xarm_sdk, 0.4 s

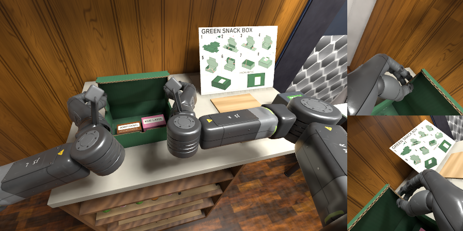R 568 -122 168, 89 36 -27, 40 -91 9, 1, tips 20 38 124, 26 56 127, 7 53 125, -10 43 56, -22 42 51. L 564 88 168, 90 -34 -28, -38 -92 -9, 1, tips 19 -38 124, 25 -56 127, 6 -52 124, -10 -43 56, -22 -41 51. Base. Head -14 34. Camera 163 -22 446, 69 -20 -69, -24 -97 4
right.set_servo_cartesian([568.3, -122.1, 168.2, 161.0, -73.3, 42.0])
right.set_gripper_position(11)
right.move_thumb(19.9, 38.0, 124.0)
right.move_index(25.6, 55.7, 126.9)
right.move_middle(7.0, 52.6, 124.8)
right.move_ring(-10.2, 42.8, 56.0)
right.move_little(-21.9, 41.7, 50.6)
left.set_servo_cartesian([563.8, 88.2, 168.1, -161.5, -72.8, -40.0])
left.set_gripper_position(8)
left.move_thumb(19.1, -38.0, 123.9)
left.move_index(25.3, -55.5, 127.0)
left.move_middle(5.9, -52.2, 124.4)
left.move_ring(-9.9, -43.2, 55.6)
left.move_little(-21.7, -41.4, 50.8)
base.move(0.0, 0.0, 0.0)
head.move(-14.3, 34.4)

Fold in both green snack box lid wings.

right.set_servo_cartesian([538.5, -114.5, 133.5, 119.6, -78.3, 87.1])
right.set_gripper_position(0)
right.move_thumb(15.8, 51.1, 118.9)
right.move_index(21.5, 41.9, 121.8)
right.move_middle(6.0, 44.8, 121.5)
right.move_ring(-10.7, 42.5, 55.6)
right.move_little(-21.5, 41.7, 50.5)
left.set_servo_cartesian([534.2, 80.8, 133.3, -119.5, -78.3, -85.8])
left.set_gripper_position(3)
left.move_thumb(15.1, -52.1, 118.9)
left.move_index(21.4, -40.2, 121.7)
left.move_middle(5.5, -44.2, 121.0)
left.move_ring(-10.0, -43.5, 55.4)
left.move_little(-21.3, -41.4, 50.8)
